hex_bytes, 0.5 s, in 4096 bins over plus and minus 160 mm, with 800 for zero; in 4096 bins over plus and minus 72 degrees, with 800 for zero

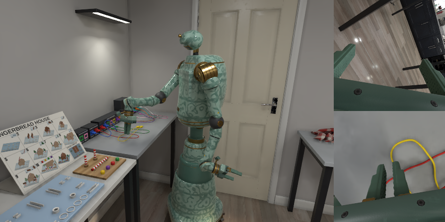R -274 519 1348, -10 98 -18, -87 0 50, 13. L 446 746 1171, 94 32 -14, 14 -72 -68, 110. Base. Camera 1437, 0 26 97, 100 -1 0

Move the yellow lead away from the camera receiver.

83083CA0880580580FE28800800800800800800000800800800
